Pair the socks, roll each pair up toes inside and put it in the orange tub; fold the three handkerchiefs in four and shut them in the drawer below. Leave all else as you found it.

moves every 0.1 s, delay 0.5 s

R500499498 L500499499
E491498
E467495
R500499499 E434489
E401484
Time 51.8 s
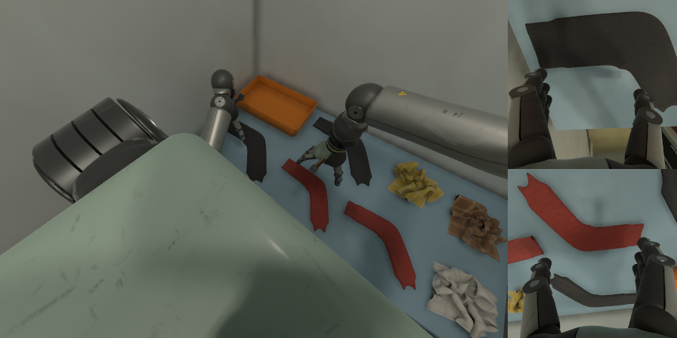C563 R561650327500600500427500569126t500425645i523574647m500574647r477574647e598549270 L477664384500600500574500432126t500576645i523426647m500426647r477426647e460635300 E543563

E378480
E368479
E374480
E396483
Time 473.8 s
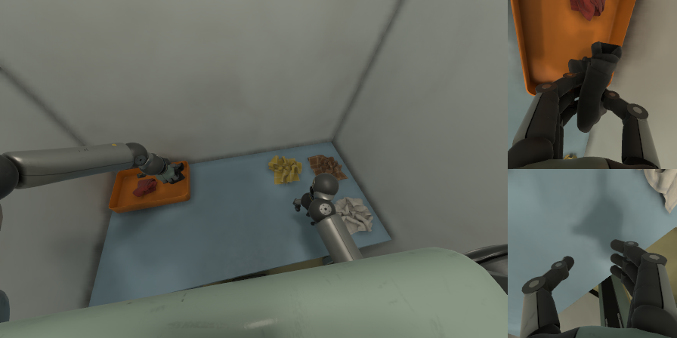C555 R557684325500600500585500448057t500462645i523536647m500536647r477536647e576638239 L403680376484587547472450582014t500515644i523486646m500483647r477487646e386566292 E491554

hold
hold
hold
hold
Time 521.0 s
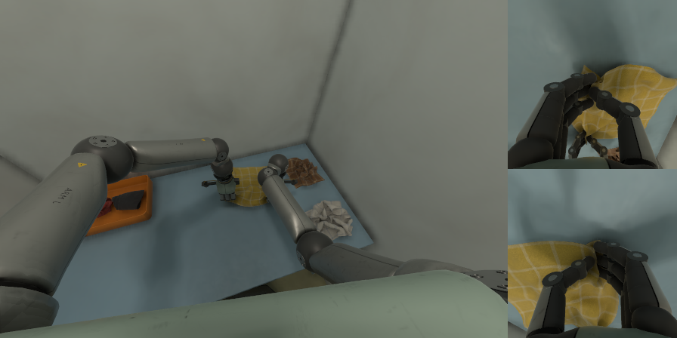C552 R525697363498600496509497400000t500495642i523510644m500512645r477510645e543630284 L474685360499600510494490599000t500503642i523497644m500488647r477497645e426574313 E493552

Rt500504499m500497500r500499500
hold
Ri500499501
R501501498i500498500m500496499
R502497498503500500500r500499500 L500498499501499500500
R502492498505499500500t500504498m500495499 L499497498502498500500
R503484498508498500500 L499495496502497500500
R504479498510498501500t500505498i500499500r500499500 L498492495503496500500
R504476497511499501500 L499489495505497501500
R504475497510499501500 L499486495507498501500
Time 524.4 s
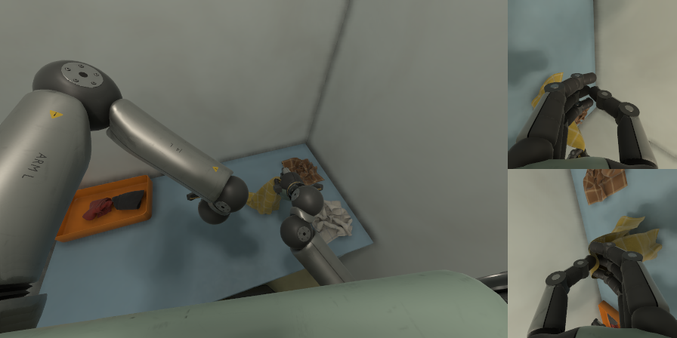C552 R529643351490566574507575434000t500497643i523505645m500513647r477505644e572640245 L474639346491565576492424564000t500504643i523497645m500490647r477496645e437541316 E493552

hold
R499499498
hold
hold
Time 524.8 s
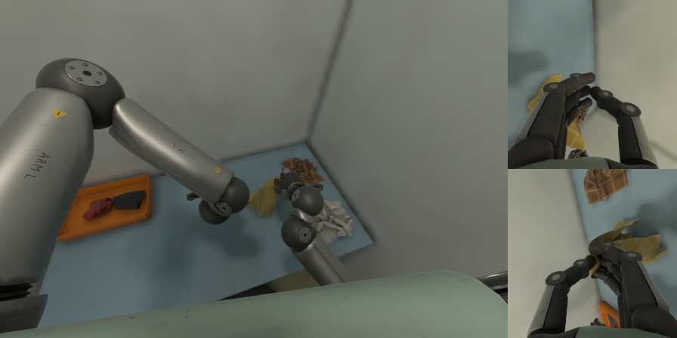C552 R529643351489566575507575434000t500497643i523505645m500513647r477505645e573640244 L474639346490564576492423564000t500505643i523495645m500491647r477494646e439540316 E493552

hold
hold
hold
hold
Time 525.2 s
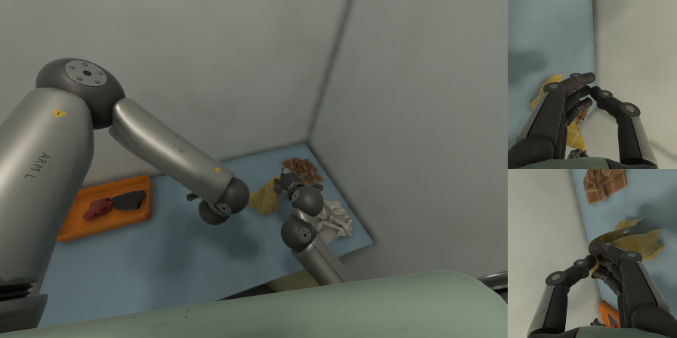C552 R529643350489566575506575434000t500497643i523505645m500513647r477505645e572640244 L474638346490564576492423564000t500505643i523495645m500491647r477494646e439540316 E493552

hold
hold
hold
hold
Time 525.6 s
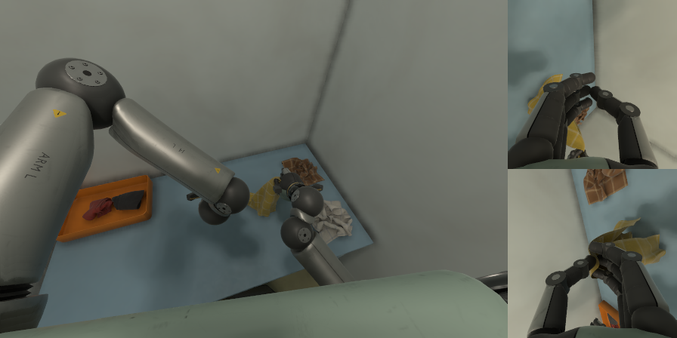C552 R529643350489566575507575434000t500497643i523505645m500513647r477505645e572640244 L474638346490564576492423564000t500505643i523495645m500491647r477494646e439540316 E493552

hold
hold
hold
hold
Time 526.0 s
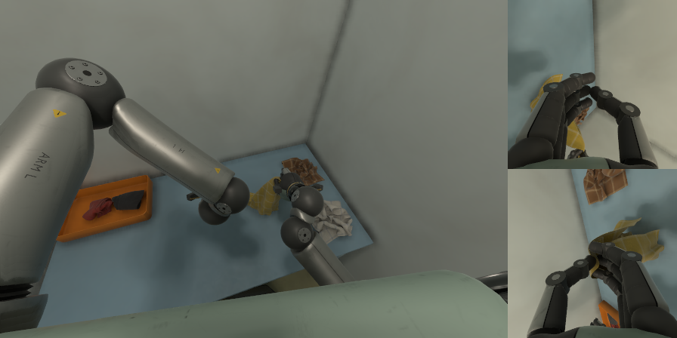C552 R529643350489566575507575434000t500497643i523505645m500513647r477505645e572640244 L474638346490564576492423564000t500505643i523495645m500491647r477494646e439540316 E493552

hold
hold
hold
hold
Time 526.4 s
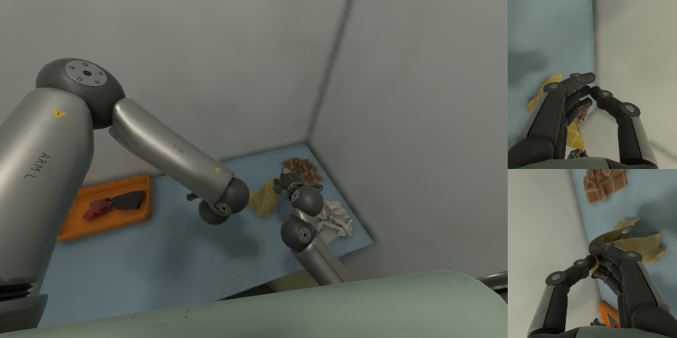C552 R529643350489566575507575434000t500497643i523505645m500513647r477505645e572640244 L474638346490564576492423564000t500505643i523495645m500491647r477494646e439540316 E493552

hold
hold
hold
hold
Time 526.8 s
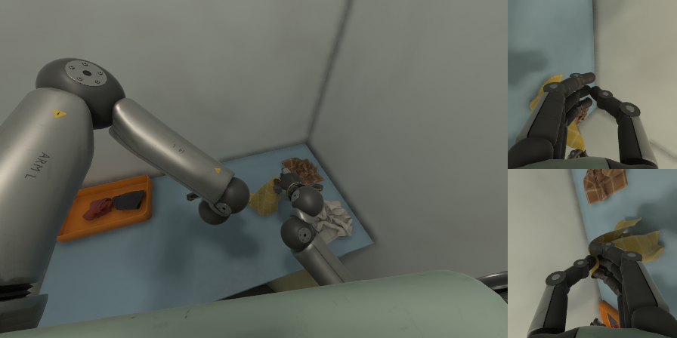C552 R529643350489566575507575434000t500497643i523505645m500513647r477505645e572640244 L474638346490564576492423564000t500505643i523495645m500491647r477494646e439540316 E493552

hold
hold
hold
hold
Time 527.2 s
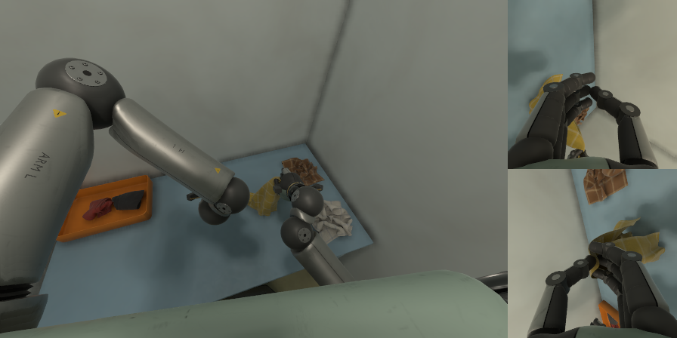C552 R529643350489566575507575434000t500497643i523505645m500513647r477505645e572640244 L474638346490564576492423564000t500505643i523495645m500491647r477494646e439540316 E493552

hold
hold
hold
L501505502498500500500e496495499
L503511506495500499500t500503501i500497501m500501499r500497501e490498499
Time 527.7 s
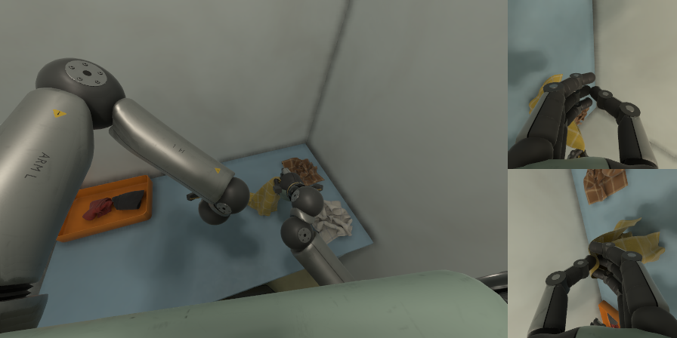C552 R529643350489566575507575434000t500497643i523505645m500513647r477505645e572640244 L474638346490564576492423564000t500505643i523495645m500491647r477494646e439540316 E493552

L504517510492500499500t500509501i500492501m500496499r500492501e481504499
L505522512490500499500t500514501i500488501m500492499r500489501e478508499
L506525514489500498500i500489501m500492500r500490501
L506526515488501498500i500493500r500494500
L507527516488501498500m500497500r500497500
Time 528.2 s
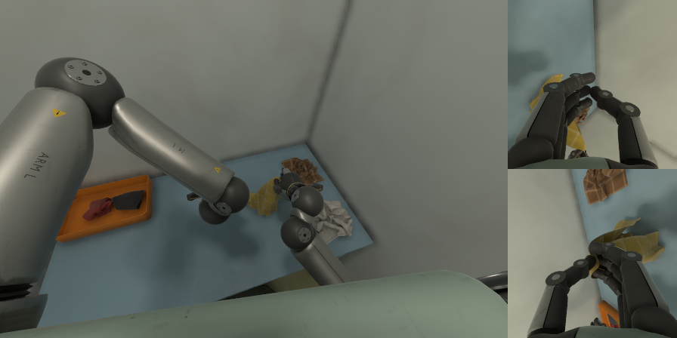C552 R529643350489566575507575434000t500497643i523505645m500513647r477505645e572640244 L474639346490565576492424564000t500505643i523495645m500491647r477494646e439540316 E493552

L507527516488501498500i500499500
L507527517488500498500
L506527517488500499500t500501500
L507527518489500499500
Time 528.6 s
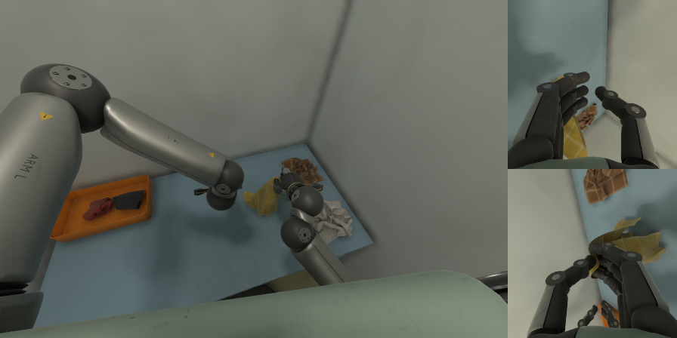C552 R529643350489566575506575434000t500497643i523505645m500513647r477505645e572640244 L477649352491575565491434574013t500515645i523485647m500485646r477485647e431543316 E493552

L507527519490500500500
L507527519490500501500
L506527518491500501500e520532499
L506529515491500501500e523538497
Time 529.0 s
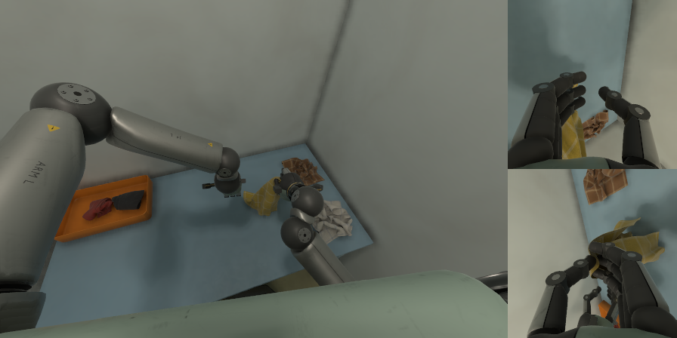C552 R529643350489566575507575434000t500497643i523505645m500513647r477505645e572640244 L479660358493585552490447584019t500519645i523482647m500482647r477482647e429550316 E493552

L504529511491500501500
L504526506494500500500
L502523501e514527494
L501519499e508523494
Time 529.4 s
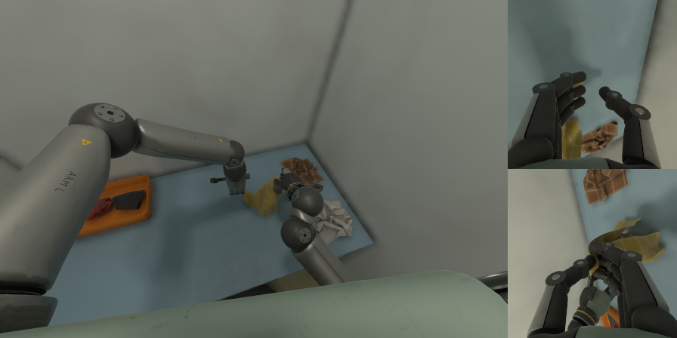C552 R529643350489566575507575434000t500497643i523505645m500513647r477505645e572640244 L483673367493593537489462592020t500520645i523482647m500482647r477482647e436559317 E493552

L500513499
L499505499
L499501499
hold
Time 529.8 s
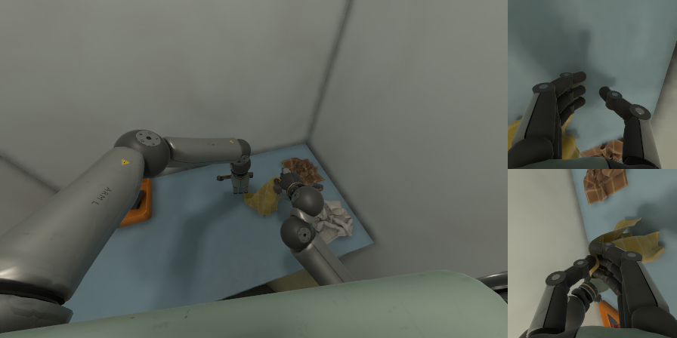C552 R529643350489566575507575434000t500497643i523505645m500513647r477505645e572640244 L485687373492597523490476597020t500520645i523482647m500482647r477482647e447573315 E493552

hold
hold
L499500499
hold
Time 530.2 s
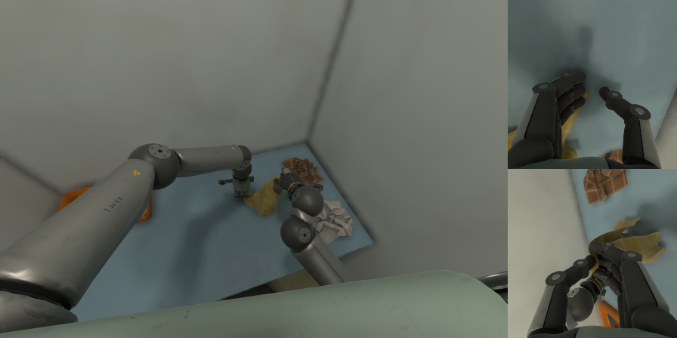C552 R529643350489566575507575435000t500497643i523505645m500513647r477505645e572640244 L486694373493597523490476597020t500520645i523482647m500482647r477482647e449579313 E493552

L500500499
L500500499
L499501499
hold
L499501499r500499500
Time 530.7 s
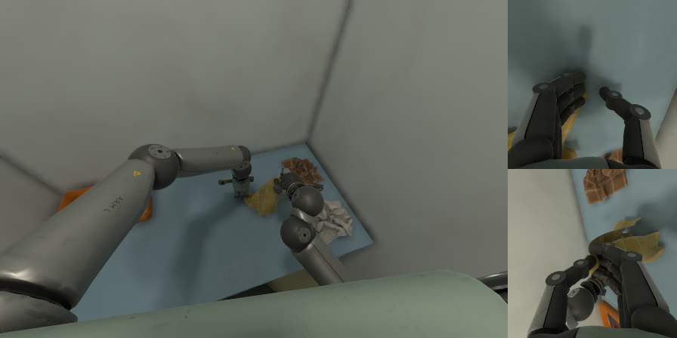C552 R529643350489566575507575435000t500497643i523505645m500513647r477505645e572640244 L486694373492597524490476596020t500520645i523482647m500482647r477482647e449580313 E493552

hold
hold
Lr500497501
hold
hold
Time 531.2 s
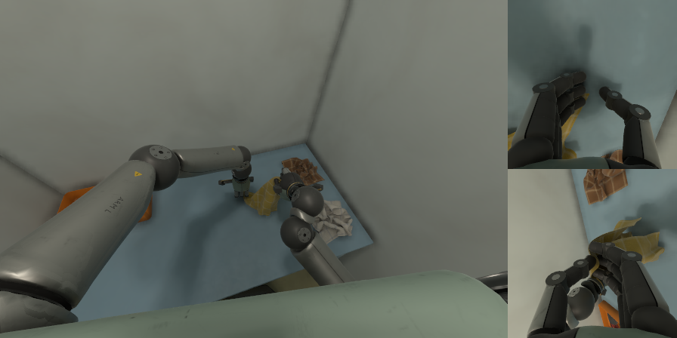C552 R529643350489566575507575435000t500497643i523505645m500513647r477505645e572640244 L486694373493597524490476596020t500520645i523482647m500482647r477483646e449580313 E493552

R498500503499500499500 L497500500
R498502508498500499500 L494500500r500496502
R496505514497500499500 L490500501
R496507517497500499500 L488500501
R496508519496500498500 L487500500
R495509519495500498500 L486500499
R495511519495500499500 L486501498
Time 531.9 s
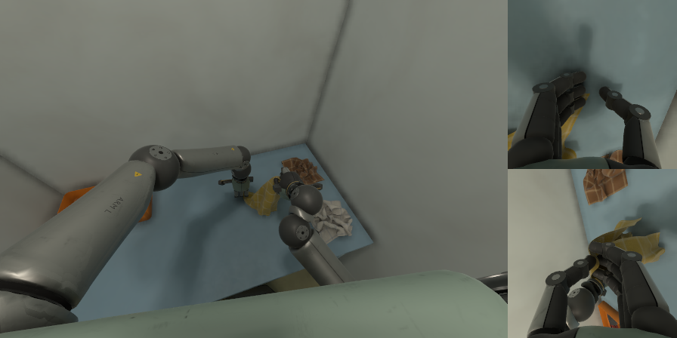C552 R529643351490566574507575434000t500497643i523505645m500513647r477505645e571640246 L485694374493597524490476596020t500520645i523482647m500482647r477483646e449580313 E493552

R496513518495500499500 L487501496r500496501
R496513518495500499500 L487500496
R496513518495500499500 L488500495r500495502
R496515517495500499500 L488500495
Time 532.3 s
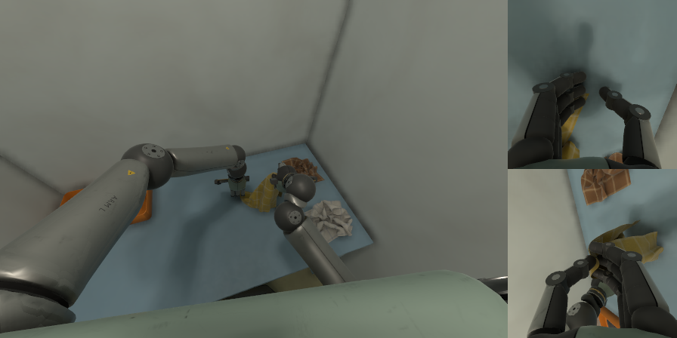C552 R527647358491570571508571430000t500497643i523505645m500513647r477505645e567640252 L481694374493597524490476596020t500520645i523482647m500482647r477483646e445579314 E493552

R497516516495500500500 L489500495
R497516516495500500500 L488500496
R496515516495500499500 L489500496
R496516516495500499500e487494515 L490500494
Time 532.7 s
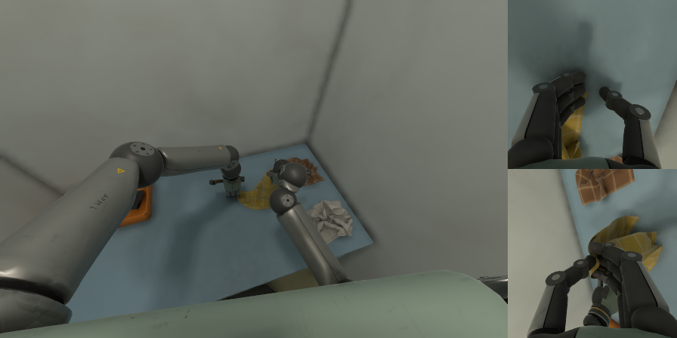C552 R526654368492577564509564424000t500497643i523505645m500513647r477504645e559640258 L475694373493597524490476596020t500520645i523482647m500482647r477482646e440578314 E493552

R496517516496500499500e487494514 L490500493
R496517515496500500500e486494515 L490500492
R497516514496500500500e491494516 L491500492r500497501
R496516515496500499500e495493518 L492500491
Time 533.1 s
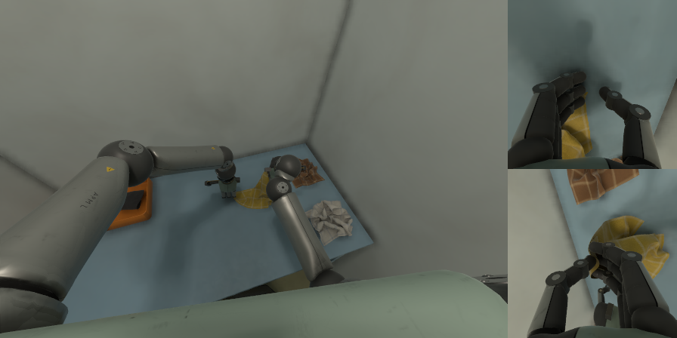C552 R524660375493581558510559420000t500497643i523505645m500513647r477504645e550638262 L471694372493597524490476596020t500520645i523482647m500482647r477482647e435577314 E493552

R496517514495500499500e496492519 L492500490r500497500
R496518514495500500500e493491520 L493500490
R497517514496500500500 L493500490
R497517514496500499500 L494500489r500498501
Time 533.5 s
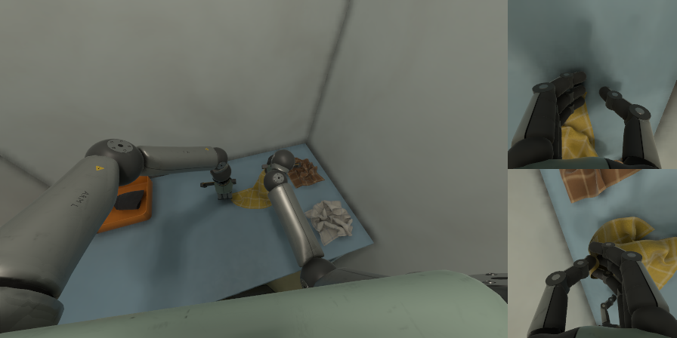C552 R522669383494586551510552415000t500497643i523505645m500513647r477504645e544636268 L467694369493597524490476596020t500520645i523482647m500482647r477481647e430576313 E493552

R496517514496500499500 L494499489r500498501
R496518514496500500500 L494499488
R497518514496500500500 L495499486
R497516511496500500500e489482523 L496500487r500499500
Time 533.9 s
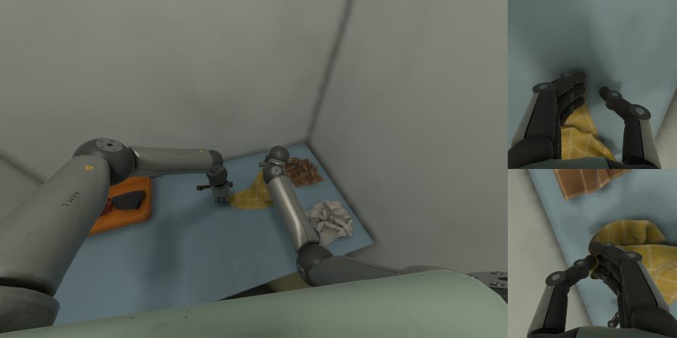C552 R521678389495589545511545411000t500497643i523505645m500513647r477504645e542633276 L464694366493597524490476596020t500520645i523482647m500482647r477481647e426575313 E493552

R497514509497500500500 L498500488
R498510507498500499500 L498499490
R499506504 L499499493r500499501
R500502501499500500500
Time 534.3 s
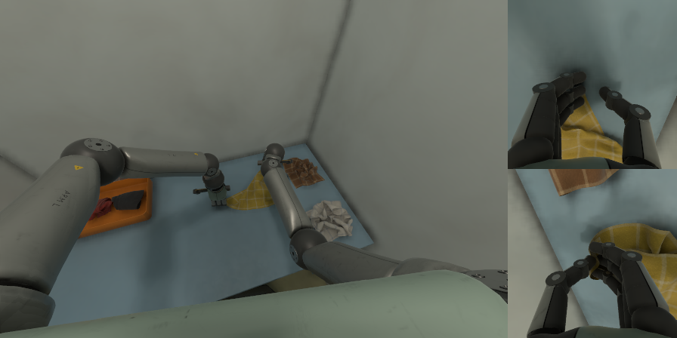C552 R519685395496592539511540409000t500497643i523505645m500513647r477504645e538628285 L462694362493597524490476596020t500520645i523482647m500482647r477481647e421574312 E493552

Lr500501500
hold
R501499499
hold
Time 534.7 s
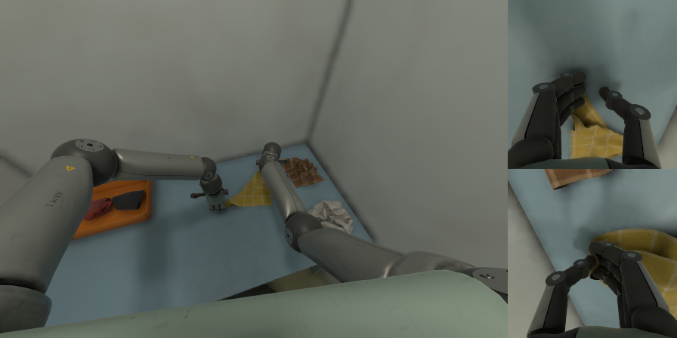C552 R518692400496594534512535407000t500497643i523505645m500513647r477504645e535622293 L460694356493597524490476596020t500520645i523482647m500482647r477481647e418574311 E493552

hold
hold
R501499499
L501500500
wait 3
Rt500504498i500501500m500492497r500501500
Rt500494500i500508501m500499498r500508501
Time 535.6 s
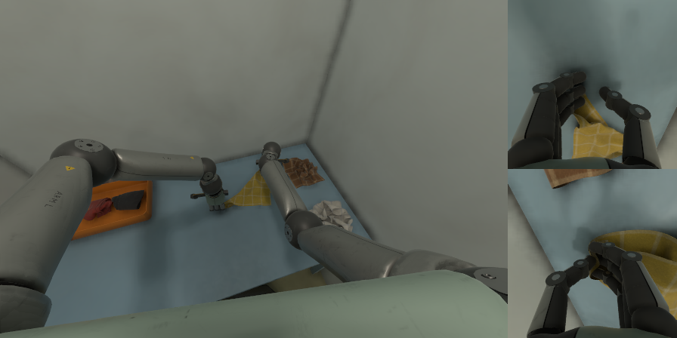C552 R518693400496594534511534407000t500497643i523505645m500513647r477504645e535620294 L460694356493597523490476597020t500520645i523482647m500482647r477482647e418574311 E493552

Rt500483502i500515502m500507499r500516502
Rt500479502i500517502m500510500r500517502
Rt500482501 L500499499
hold
Rt500495500m500502500
Lr500499501
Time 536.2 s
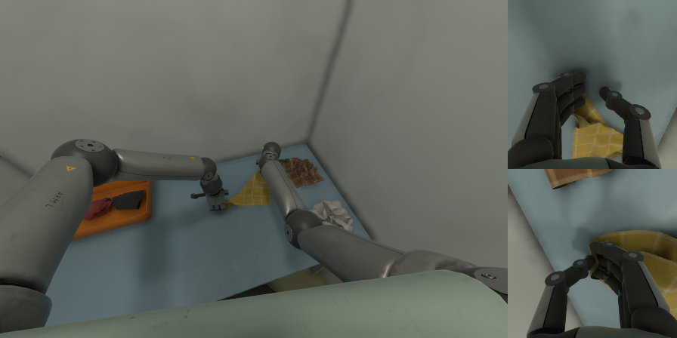C552 R518693400496594534511534407000t500495643i523508645m500513647r477508645e535620294 L460694356493597523490476597020t500520645i523482647m500482647r477482646e418574311 E493552

hold
hold
R500492500
R500485502 Lr500498500
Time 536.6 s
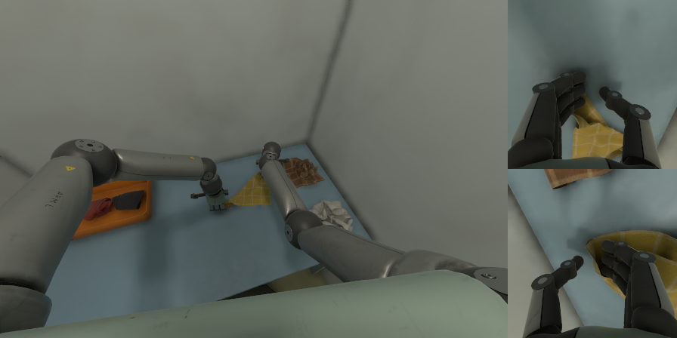C552 R518693400496594534511534407029t500476644i523523647m500522647r477522647e535620294 L460694356493597523490476597020t500520645i523482647m500482647r477482646e418574311 E493552

R500479501
R501477497
R501477488499501500500
R501480478498501500500
R500485471498501500500
R500491468498501500500e512514483
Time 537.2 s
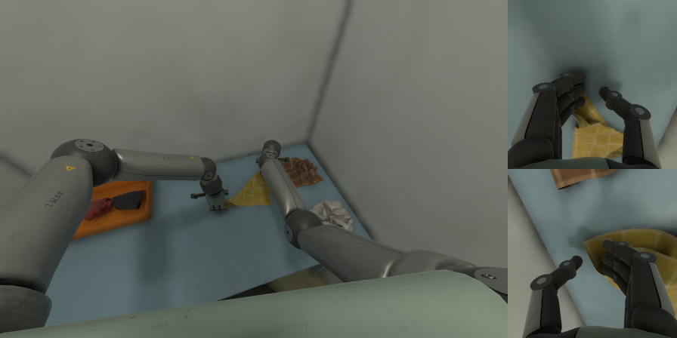C552 R518691401496594534511534407030t500475645i523523647m500523647r477523647e535620295 L460694356493597523490476597020t500520645i523482647m500482647r477482647e418574311 E493552

R498497468497501500500e513513484
R496501467497502500500e508511485
R494503467497502501500e504509486
R494504467497502501500e506508486
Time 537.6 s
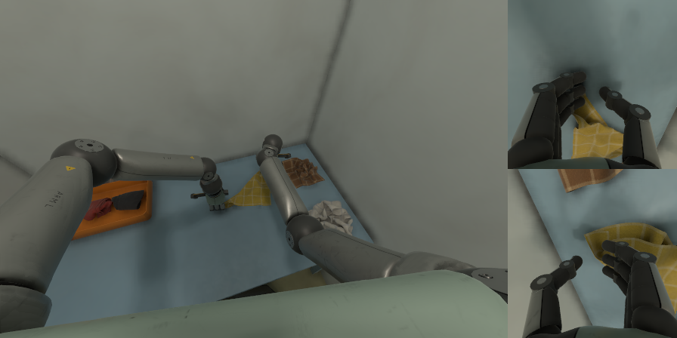C552 R518682398496594533511533406030t500475645i523523647m500523647r477523647e536623291 L460694356493597523490476597020t500520645i523482647m500482647r477482646e418574310 E493552

R495505468497502500500
R496507470497501500500
R499509474498501500500e501505488
R501511479498501500500 Lr500500501
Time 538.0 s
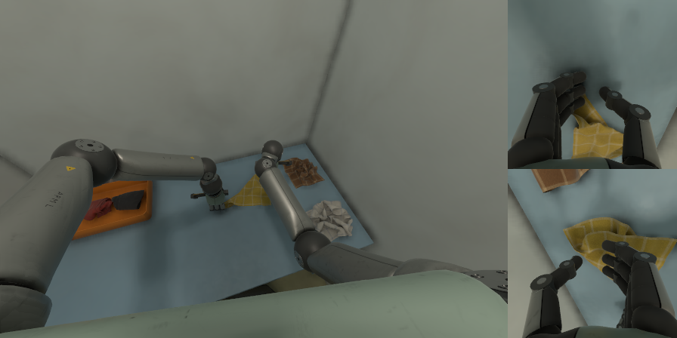C552 R517679382497595530508530405030t500475645i523523647m500523647r477523647e541630283 L460694356493597523490476597020t500520645i523482647m500482647r477482646e418574311 E493552

R502515483
R502519487
R501517491
R501512494e494502490 Lr500499500
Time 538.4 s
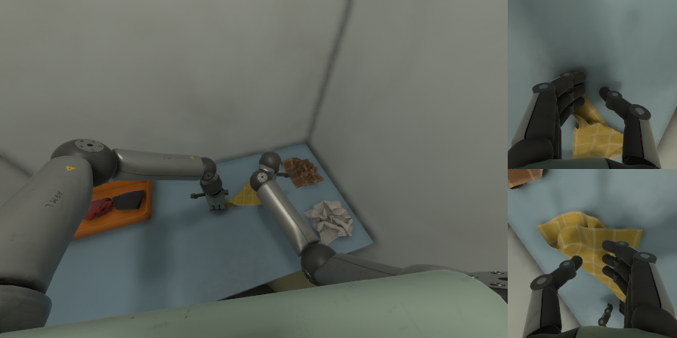C552 R514681369497597526506526404030t500475645i523523647m500523647r477523647e546634276 L460694356493597523490476597020t500520645i523482647m500482647r477481647e418574311 E493552

R501506497e499501495
hold
R501499499
hold
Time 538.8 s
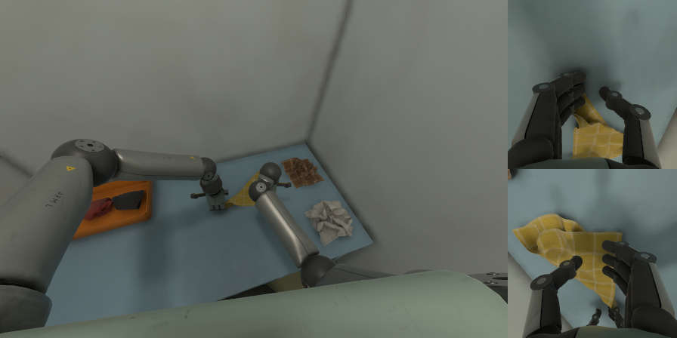C552 R515688361497597524505524403030t500475645i523523647m500523647r477523647e544636269 L460694356493597523490476597020t500520645i523482647m500482647r477482647e418574311 E493552

hold
R501501499
R501503499
R501503499e500501498
